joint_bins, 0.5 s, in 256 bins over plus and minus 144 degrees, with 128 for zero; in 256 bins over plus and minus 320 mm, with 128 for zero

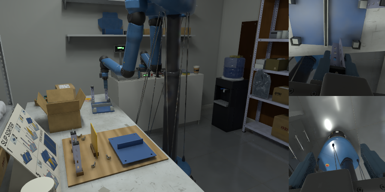R joints 52 -9 121 0 -112 0, 260 -442 188, 0 0 -100, -78 -62 0, 94. L joints -30 11 96 0 -107 58, 443 10 172, -1 0 -100, 48 -88 0, 28. Torso joints 774. Base. Camera -403 1467 573, 31 -91 -28, -95 -33 0

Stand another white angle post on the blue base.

128 128 128 128 128 128 255 123 136 117 128 132 139 0 128 128 128 128
